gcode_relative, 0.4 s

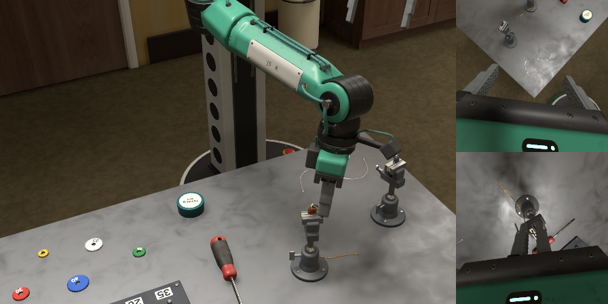R 825 -378 953, 7 -19 -98, 67 -72 18, 13. L 580 -55 1135, 32 -49 -81, -90 -43 -9, 110. Camera 1438 -908 1668, -71 39 -59, 51 86 -5

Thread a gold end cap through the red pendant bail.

T1 G91 G1 X-0.6 Y0.6 Z-0.4 A-0.3 B-0.3 C0.0 S0.0
T2 G91 G1 X0.0 Y-0.1 Z0.0
